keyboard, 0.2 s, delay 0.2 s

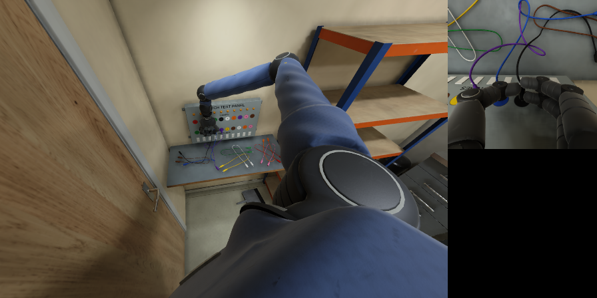R -109 749 865, 1 98 20, -99 3 -10, 0, tips 0 -14 160, 15 5 157, -15 13 160. Base. Head -44 46. Camera 910, 0 73 69, 100 0 0

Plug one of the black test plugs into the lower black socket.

> d1 f4 s2 k4 q2 z25 thumb 0 0 -1
